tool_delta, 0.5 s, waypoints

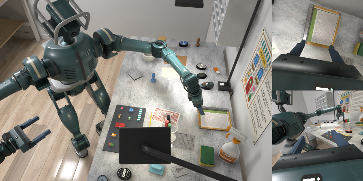R -429 847 584, 72 0 70, 70 0 -72, 90. L 341 998 801, 42 91 -5, -12 0 -99, 80. Base. Camera 1086, -1 73 68, 100 2 0

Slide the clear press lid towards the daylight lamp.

R500500499 L558506524499520501500 B500500500
